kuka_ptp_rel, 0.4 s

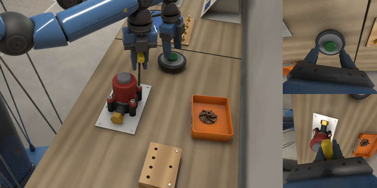R joints -48 31 71 0 -102 108, 442 182 159, 0 0 -100, 87 50 0, 22. L joints 29 11 85 6 -89 -41, 489 412 72, 15 -3 -99, 22 98 0, 66. Torso joints 831. Base. Camera 692 -474 711, -25 67 -70, 93 36 2

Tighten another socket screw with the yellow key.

R: PTP_REL {A1 0.02, A2 -0.09, A3 0.11, A4 0.02, A5 -0.18, A6 -46.65}
R: GRIP(0.0)
L: PTP_REL {A1 -0.02, A2 0.03, A3 -0.05, A4 -0.01, A5 0.02, A6 0.01}
